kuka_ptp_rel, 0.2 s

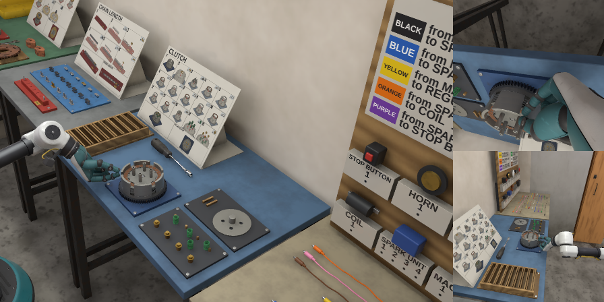R joints -5 26 100 -13 -62 -121, 444 -509 938, 72 -70 -7, -3 7 -100, 0, tips 15 38 124, 16 53 125, 7 45 63, -10 43 56, -22 42 51. Torso joints 432. Base. Camera -190 -1542 1852, 61 56 -57, 71 -70 7

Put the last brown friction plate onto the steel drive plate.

PTP_REL {A1 -0.47, A2 1.12, A3 3.84, A4 0.84, A5 -3.45, A6 0.36}
GRIP(2.9)
SET_thumb({thumb_x 0.1, thumb_y -2.7, thumb_z 0.6})
SET_index({index_x -0.1, index_y 4.4, index_z 0.7})
SET_middle({middle_x 0.0, middle_y -1.0, middle_z 3.1})
SET_ring({ring_x 0.1, ring_y -2.2, ring_z 2.4})
SET_little({little_x -0.3, little_y -1.1, little_z 1.8})
